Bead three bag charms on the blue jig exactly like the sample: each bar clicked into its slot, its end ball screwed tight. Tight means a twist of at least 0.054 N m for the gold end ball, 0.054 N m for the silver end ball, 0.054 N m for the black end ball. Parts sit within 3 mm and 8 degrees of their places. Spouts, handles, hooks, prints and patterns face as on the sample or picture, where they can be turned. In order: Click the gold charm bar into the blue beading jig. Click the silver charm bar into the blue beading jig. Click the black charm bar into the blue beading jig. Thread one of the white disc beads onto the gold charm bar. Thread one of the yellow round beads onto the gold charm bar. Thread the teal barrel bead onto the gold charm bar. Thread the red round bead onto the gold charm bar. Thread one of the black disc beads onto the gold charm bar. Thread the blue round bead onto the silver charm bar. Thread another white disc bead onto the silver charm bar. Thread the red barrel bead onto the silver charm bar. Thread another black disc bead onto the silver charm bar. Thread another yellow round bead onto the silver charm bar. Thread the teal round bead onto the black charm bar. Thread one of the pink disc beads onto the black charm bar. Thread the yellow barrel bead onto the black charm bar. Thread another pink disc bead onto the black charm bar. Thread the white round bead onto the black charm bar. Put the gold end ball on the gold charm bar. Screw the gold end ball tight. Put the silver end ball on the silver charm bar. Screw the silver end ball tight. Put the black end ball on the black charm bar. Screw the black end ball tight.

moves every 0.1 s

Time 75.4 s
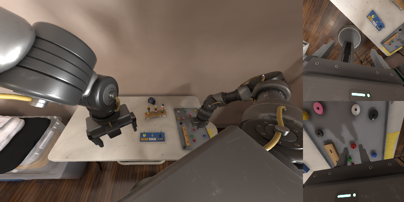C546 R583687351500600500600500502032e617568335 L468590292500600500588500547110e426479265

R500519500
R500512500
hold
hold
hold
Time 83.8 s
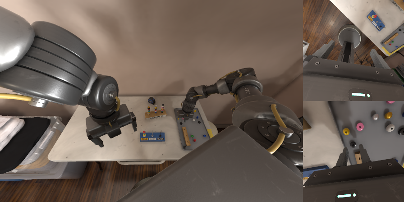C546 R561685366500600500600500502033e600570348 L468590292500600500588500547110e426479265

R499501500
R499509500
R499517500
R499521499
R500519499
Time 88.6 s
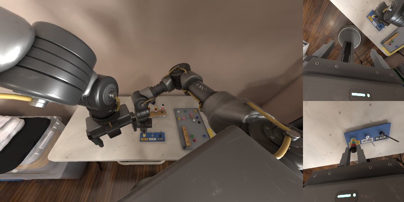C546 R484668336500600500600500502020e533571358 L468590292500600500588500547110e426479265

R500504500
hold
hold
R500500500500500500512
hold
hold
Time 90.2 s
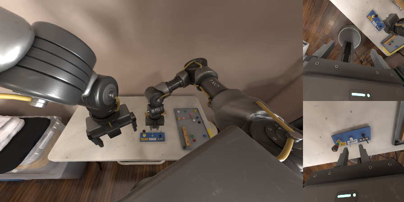C546 R505661336499600500600501500032e551566361 L468590292500600500588500547110e426479265

R558504501500502500500
R559505501
R558508500500502499500
R557511500
R556514501500502500500
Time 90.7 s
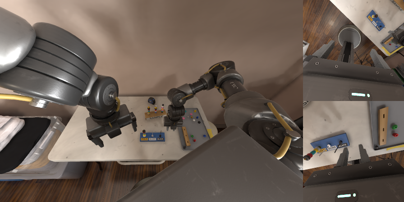C546 R530664337500600500600500498032e580567357 L468590292500600500588500547110e426479265

R556516501
R556516501500501500500e557499472
R557516500500501500500
R555516501500502500500
R555516501
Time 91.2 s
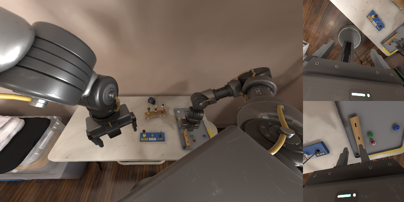C546 R561673337500600500600500495032e608567343 L468590292500600500588500547110e426479265

R555516501500502500500
R556516501
R555516500500502500500
R555516501
R551515501
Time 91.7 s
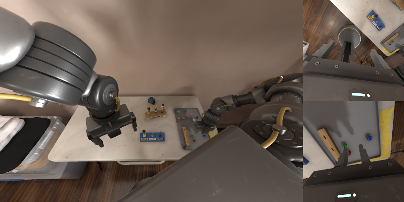C546 R588681338500600500600500493032e625564327 L468590292500600500588500547110e426479265

R545513501500501500500
R532509500
R521506500
R509502500
hold
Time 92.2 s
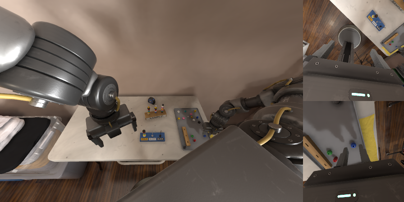C546 R600685338500600499600500492032e630562321 L468590292500600500588500547110e426479265

hold
R499500500
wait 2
R499509500
R499518500
R499522499
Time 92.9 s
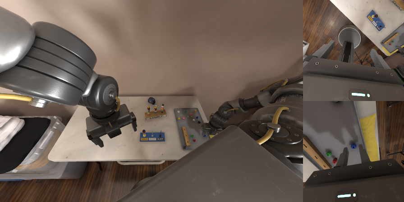C546 R600688338500600500600500492032e628564323 L468590292500600500588500547110e426479265

R500519500
R500512500
hold
hold
hold
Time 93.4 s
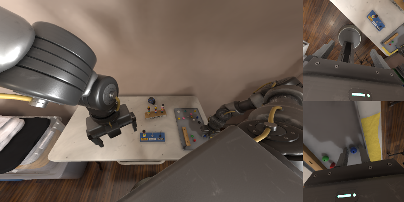C546 R600693338500600500600500492032e626568326 L468590292500600500588500547110e426479265

R500499500500501500468
hold
hold
hold
hold
hold
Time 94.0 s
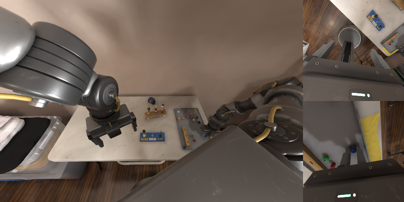C546 R600693338500600500600500491018e626567325 L468590292500600500588500547110e426479265

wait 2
R499493500
R499484500
R495471500
R489464499
R474465499
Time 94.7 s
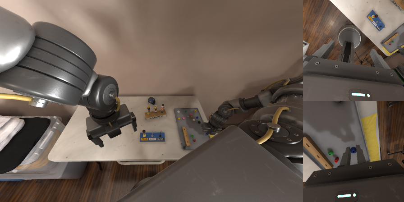C546 R598683338500600500600500491018e630562321 L468590292500600500588500547110e426479265

R461473499
R449481499
R445486500
R443487500
R444487499e465509536
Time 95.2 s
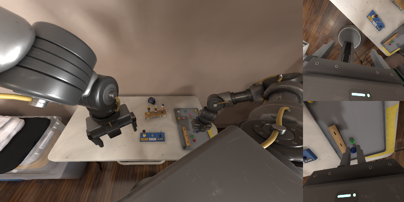C546 R578674338500600500600500491018e622565330 L468590292500600500588500547110e426479265

R445487498
R444487499
R443487499
R444487499
R444487499
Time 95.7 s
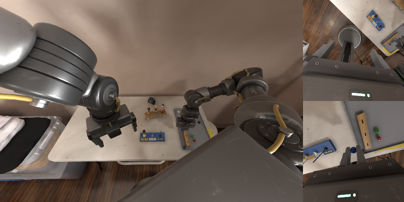C546 R548667337500600500600500491018e600569347 L468590292500600500588500547110e426479265

R445487499e439499529
R443488499
R444491499
R443495498
R444498498e434494512
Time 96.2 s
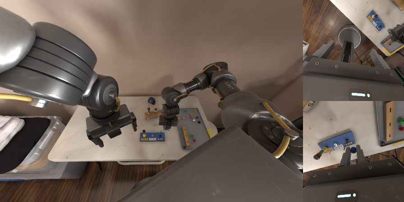C546 R523662337500600500600500491018e571569359 L468590292500600500588500547110e426479265

R448500499e440493508
R454500500e450495504
R466501499e465501500
R478501499
R490500500
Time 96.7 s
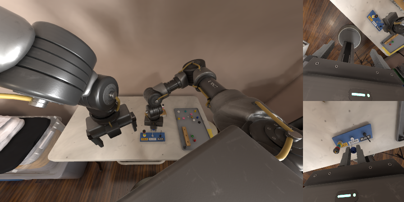C546 R500663336500600500600500491018e549567361 L468590292500600500588500547110e426479265

hold
hold
hold
hold
R500503500
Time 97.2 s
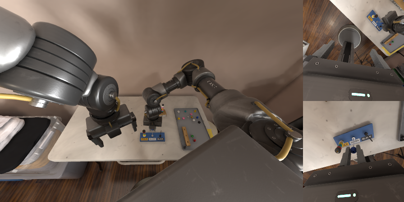C546 R499663336500600500600500491018e548567361 L468590292500600500588500547110e426479265

R500506500
R501507500
R500508500
R500511500
R500517500
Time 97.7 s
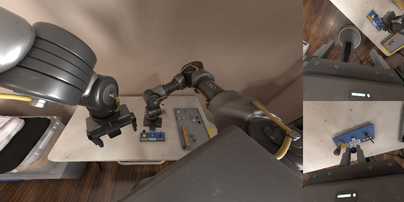C546 R499666336500600500600500491018e548570360 L468590292500600500588500547110e426479265

R500525500
R500533500
R500536500
R500533500
R500525500
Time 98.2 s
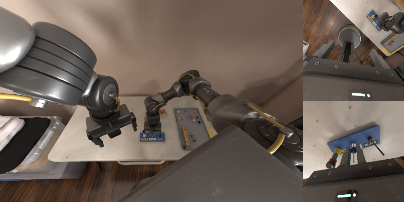C546 R499680336500600499600500491018e547581358 L468590292500600500588500547110e426479265

R500517499
R500508500
hold
hold
hold
R500500500501500500512
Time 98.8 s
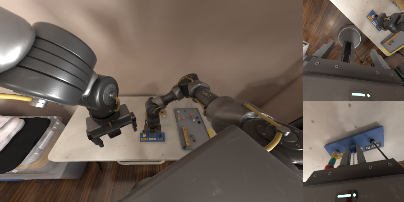C546 R499686336500600500600500491018e547584357 L468590292500600500588500547110e426479265

hold
hold
hold
hold
hold
hold
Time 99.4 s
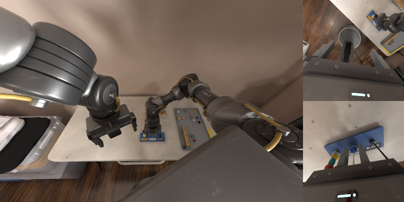C546 R499686336500600500600500491029e547584357 L468590292500600500588500547110e426479265

hold
R500495499
R500487499
R500474500e500481506
R500461500e502471509
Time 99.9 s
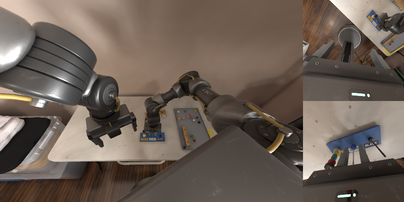C546 R499681336500600500600500491030e547581358 L468590292500600500588500547110e426479265

R500451501e501465509
R502446501e503462508
R507452507
R515464514
R525483524499500499504
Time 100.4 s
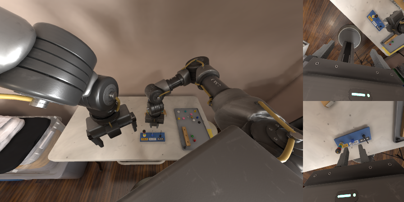C546 R502659339500600501600500491030e552564362 L468590292500600500588500547110e426479265

R533502532
R539515538
R541520540
R540520541e541505492
R539520540e534504492
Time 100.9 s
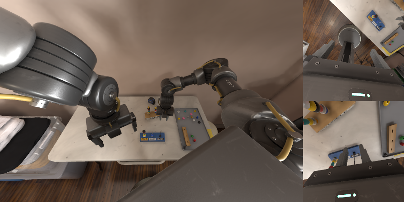C546 R521665359500600500600500491034e572565359 L468590292500600500588500547110e426479265

R539521540e529504492
R541521540e526503492
R540520540e520503493
R540521540
R539521540
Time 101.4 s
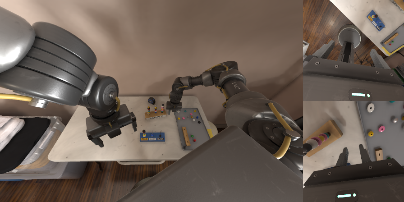C546 R541675378500600499600500491034e583567356 L468590292500600500588500547110e426479265

R540520540
R538519538
R535518535
R528515528
R520510520
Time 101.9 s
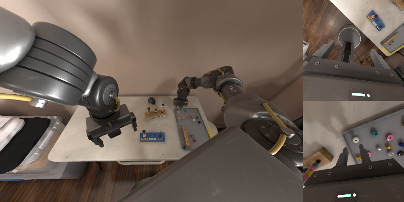C546 R558684395500600499600500491034e582573355 L468590292500600500588500547110e426479265

R511505511
R504501505
hold
hold
hold
R500509499
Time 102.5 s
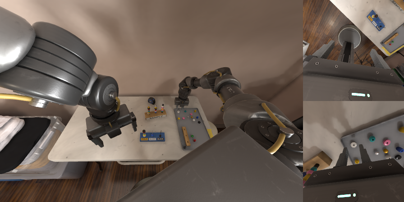C546 R560685397500600500600500491034e581574355 L468590292500600500588500547110e426479265

R500518499
R500523499
R500519501
R500512500
hold
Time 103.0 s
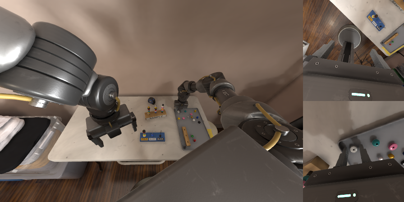C546 R560693397501600500600499491034e576581355 L468590292500600500588500547110e426479265

hold
hold
R500500500500500501466
hold
R500500500500500500500
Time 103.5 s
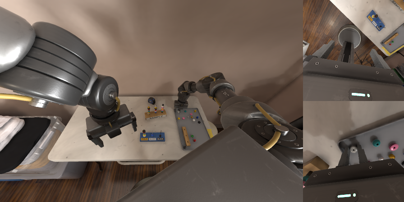C546 R560693397500600500600500491022e577581355 L468590292500600500588500547110e426479265

hold
hold
hold
R500491500
R499481499
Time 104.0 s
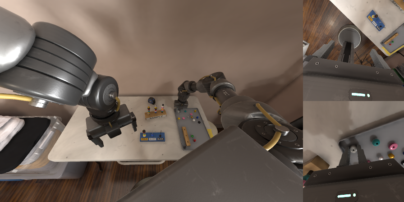C546 R560691397500600500600500491022e577580355 L468590292500600500588500547110e426479265

R496468496
R490462489e518470502
R479463478e517471501
R468472468e511479500
R461481461e503488501
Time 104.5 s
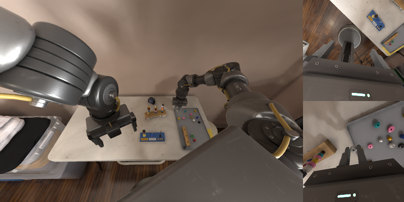C546 R551676388500600501600500491022e585568355 L468590292500600500588500547110e426479265

R458485459
R458487458
R457487457
R458487457
R457487457
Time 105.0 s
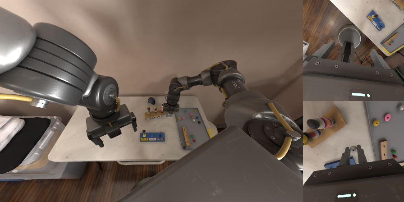C546 R530669367500600500600500491022e581566357 L468590292500600500588500547110e426479265

R457487458e469498509
R457487458
R457488458
R458489458
R461492460
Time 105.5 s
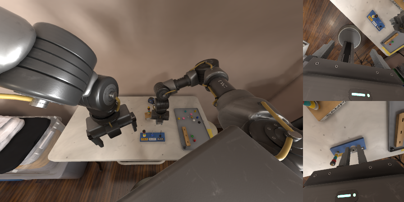C546 R509663346500600500600500491022e563566361 L468590292500600500588500547110e426479265

R465496464
R472499472
R482501482e475501500
R491501491
hold
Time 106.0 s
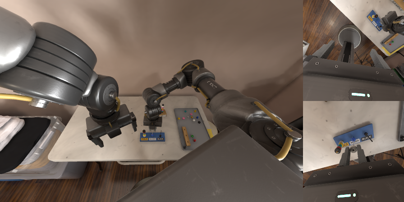C546 R499663336500600500600500491022e548568361 L468590292500600500588500547110e426479265

hold
hold
hold
R500502500
R500505500
R500507500
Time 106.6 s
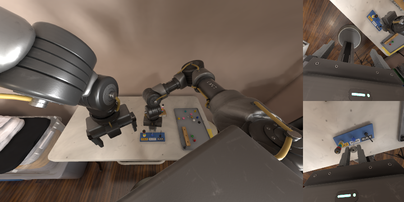C546 R499664336500600500600500491022e548568361 L468590292500600500588500547110e426479265

R500508500
R500513500
R500520500
R500529499
R500535500
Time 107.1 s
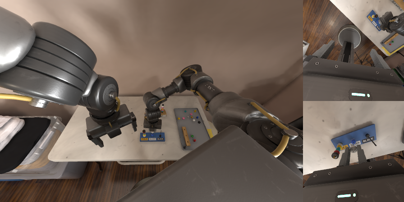C546 R499672336500600500600500491022e548574360 L468590292500600500588500547110e426479265

R500532500
R500521500
R500510499
hold
hold
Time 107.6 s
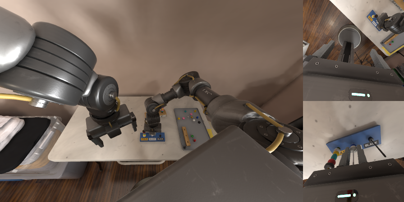C546 R499681336500600500600500491022e547581358 L468590292500600500588500547110e426479265

hold
hold
R500500500500500500512
hold
hold
hold
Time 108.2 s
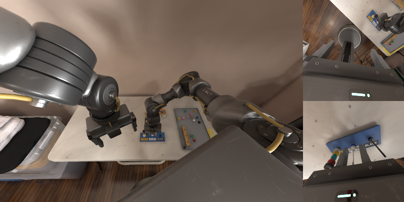C546 R499681336500600500600500491034e547581358 L468590292500600500588500547110e426479265

R499495500
R499487500
R500474500
R500460500
R503453500e503465508
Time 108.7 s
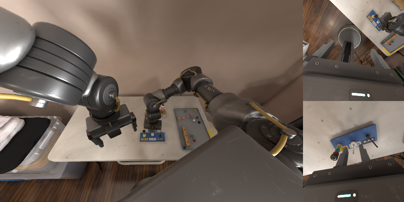C546 R499672336500600500600500491034e548575359 L468590292500600500588500547110e426479265

R507451500e506460508
R518463498e512462506
R532479496e525475503
R545499495499500499494e539492500
R553512495e550506496
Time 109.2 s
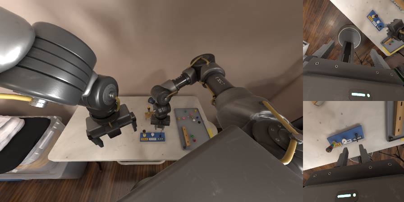C546 R513658335500600500600500491034e558561362 L468590292500600500588500547110e426479265

R556520495500500500500e556512492
R556522495
R557523494
R556522494
R556523494
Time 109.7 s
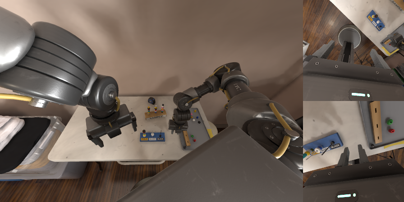C546 R541669332500600500600500491028e586568355 L468590292500600500588500547110e426479265

R555523495
R556523495
R556522495
R554521495
R550520495
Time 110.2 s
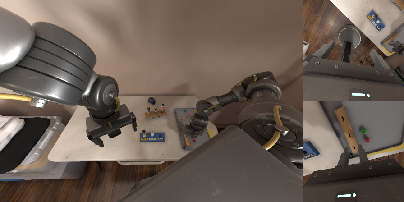C546 R567680330500600500600500491028e613570339 L468590292500600500588500547110e426479265

R541517496
R528512497
R516506499
hold
hold
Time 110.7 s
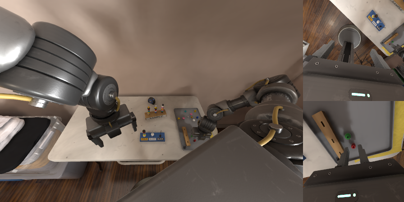C546 R578685329500600500600500491028e621568331 L468590292500600500588500547110e426479265

hold
hold
R499509499
R499518499
R500523499
R500519500
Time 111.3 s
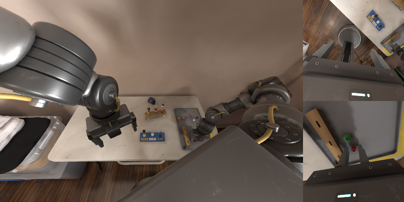C546 R578691329500600500600500491028e619572332 L468590292500600500588500547110e426479265

R500511499
R499504499
hold
hold
R500500500500500500472
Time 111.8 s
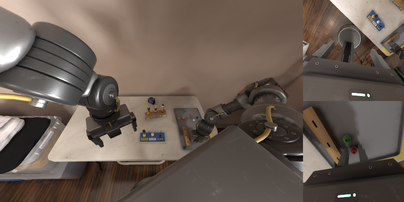C546 R578693329500600500600500491028e617574333 L468590292500600500588500547110e426479265

hold
hold
hold
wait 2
R500492500
R499482500
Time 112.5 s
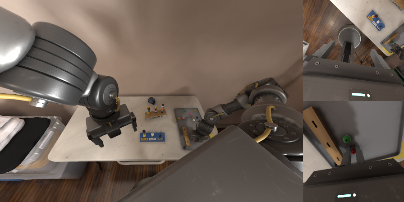C546 R578693328500600500600500491015e618573333 L468590292500600500588500547110e426479265

R495470501
R488463501
R474463503
R460470504
R449477505
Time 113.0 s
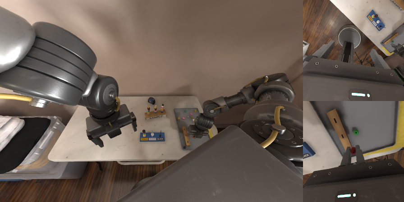C546 R569677330500600500600500491015e617568335 L468590292500600500588500547110e425479265

R445481506
R445482505e447504538
R446483505e443500536
R446482504
R445483505
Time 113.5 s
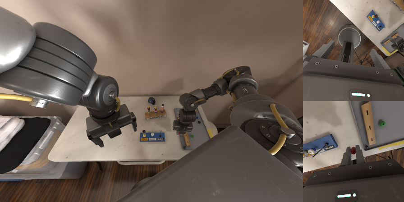C546 R542668332500600500600500491015e593570352 L468590292500600500588500547110e426479265

R444485505
R444487506
R443491505
R443495505e441497511
R448500504e446499506
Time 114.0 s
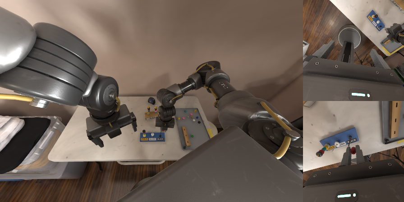C546 R515663335500600500600500491015e563568360 L468590292500600500588500547110e426479265

R454501505
R465501503
R477501502
R489500501
hold
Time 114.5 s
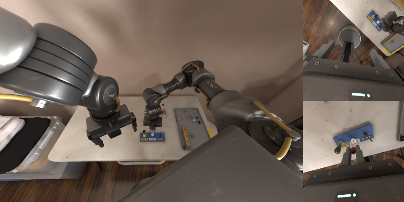C546 R500663336500600500600500491015e548569361 L468591292500600500588500547110e426479265

hold
hold
hold
R500503500
R501506500
